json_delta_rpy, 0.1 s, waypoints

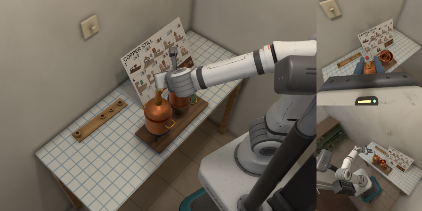R 405 213 452, 74 -17 -65, -23 -97 0, 28. Base. Camera -214 616 1258, 51 -31 -80, -52 -85 0

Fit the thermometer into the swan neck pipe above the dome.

{"arm": {"position": {"x": -23.6, "y": -13.7, "z": 18.9}, "rotation": {"roll": 0.3, "pitch": -0.2, "yaw": -0.1}, "grip": 0.62}, "base": {"forward": 0.1, "left": 0.0, "turn_left": 0.0}}
